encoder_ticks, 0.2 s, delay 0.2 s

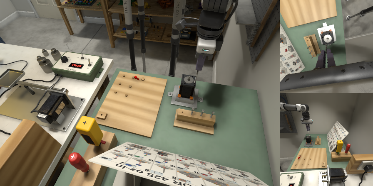R joints -90 106 87 102 74 90 77, 631 301 206, 0 0 -100, -100 -1 0, 8. Torso joints 638. Base. Camera 1103 255 612, -58 -23 -78, -29 96 -7
1021,3258,3035,3213,2885,3071,2927,8,638,0,0,2048

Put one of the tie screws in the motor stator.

1021,3252,3042,3217,2892,3065,2924,0,638,0,0,2048
